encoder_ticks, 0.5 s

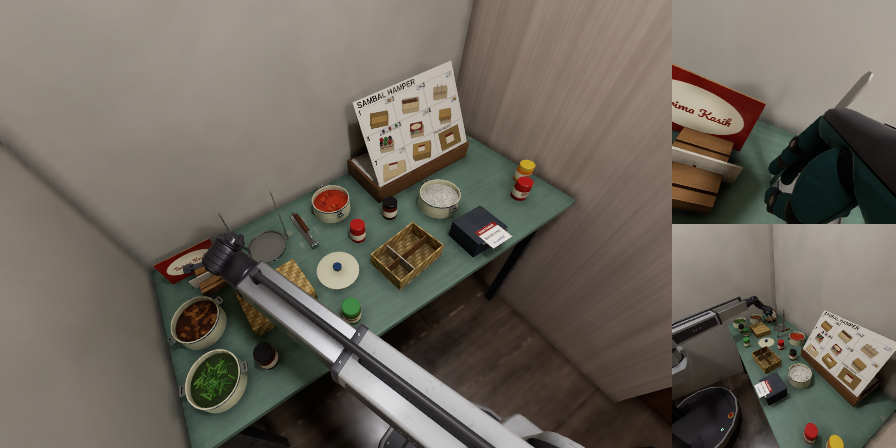R joints -7 95 225 -22 -56 47, 887 55 118, 19 9 -98, 85 -52 11, 10, tips 15 35 122, 24 60 122, 7 60 123, -8 31 78, -18 32 70. Torso joints 539. Base. Camera 261 133 847, 49 -40 -77, -72 -68 -11
1973,3128,225,1795,1415,2585,10,15,35,122,24,60,122,7,60,123,-8,31,78,-18,32,70,539,0,0,2048

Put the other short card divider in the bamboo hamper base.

1980,3113,280,1968,1472,2397,11,15,35,122,24,60,122,7,60,123,-9,31,77,-18,32,71,539,0,0,2048
